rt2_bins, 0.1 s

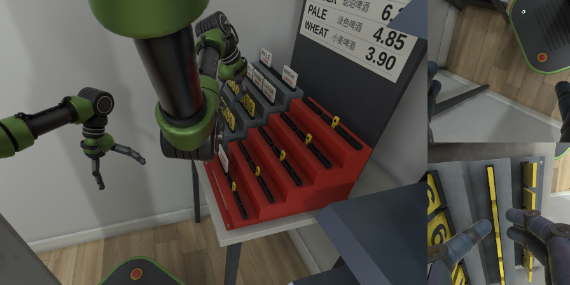R 557 -35 141, -6 5 -100, -75 66 8, 16, tips 0 -17 145, 12 16 147, -12 16 146. L 240 165 -28, 14 -44 -89, -83 43 -35, 126, tips 0 75 145, 12 -74 147, -12 -74 147. Base. Camera -69 -391 549, 65 43 -62, 55 -83 1

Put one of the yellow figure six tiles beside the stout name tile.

0 128 128 121 128 128 128 223 128 128 128 128 128 128 128 128 128 128 128 128 128 128 128 0 128 128 128 128 128 128 128 128 128 128 128 128
